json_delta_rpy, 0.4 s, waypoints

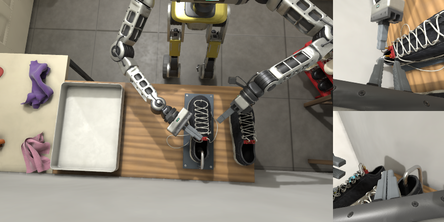R 629 -10 1006, 57 82 1, 82 -57 0, 0. L 557 71 1040, 60 -62 -50, -35 36 -86, 20. Base. Camera 687 -129 1866, -18 -2 -98, -5 100 -1

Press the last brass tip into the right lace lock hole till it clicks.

{"right": {"position": {"x": 0.1, "y": -0.3, "z": -15.1}, "rotation": {"roll": -0.3, "pitch": 0.3, "yaw": 0.1}}, "left": {"position": {"x": 0.5, "y": 0.2, "z": -0.5}}}
